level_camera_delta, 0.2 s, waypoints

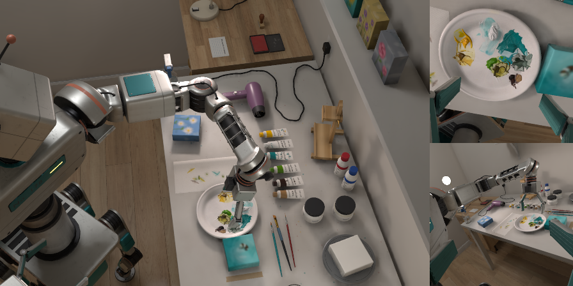R -400 1227 516, 60 21 77, 77 10 -63, 144. L 27 1483 808, -27 96 -2, 13 2 -99, 128. Camera 1586, -1 81 58, 100 1 0

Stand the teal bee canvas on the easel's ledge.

R500500500500500500500 L524498436499497495500
